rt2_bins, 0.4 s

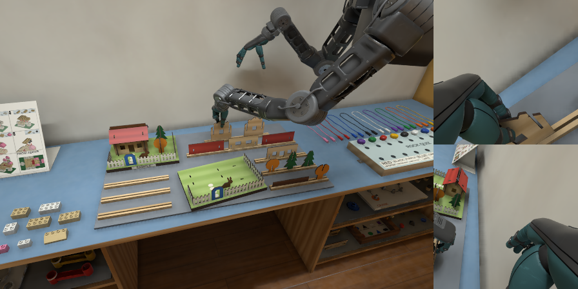R 459 -160 356, 0 0 -100, 100 0 0, 96, tips 15 -12 123, 21 106 124, 4 106 125, -13 107 122. L 558 -12 109, 0 0 -100, -47 88 0, 0, tips 15 -42 124, 21 -56 125, 3 -56 124, -10 -40 67. Base. Camera 310 996 705, 21 -80 -57, -96 -26 0

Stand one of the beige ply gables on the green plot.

0 128 128 128 128 128 128 0 128 128 128 128 128 128 128 128 128 128 128 128 128 128 139 128 128 128 255 128 128 128 128 128 128 128 128 128 128 128 128 128 128 128
